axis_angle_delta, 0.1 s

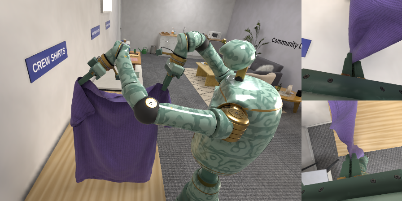R 318 156 1479, 26 15 -95, 49 -87 0, 3. L 638 318 1483, 65 42 -64, -53 85 2, 3. Base. Camera 124 848 1781, 30 -83 -46, -92 -39 9

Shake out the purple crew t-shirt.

right position: 0.0 0.0 0.0; rotation: 0.20 -0.37 -0.91 0.1; gripper: 0.0
left position: 0.0 0.0 0.0; rotation: 0.49 -0.39 -0.78 0.1; gripper: 0.1
base: 0.0 0.0 0.0
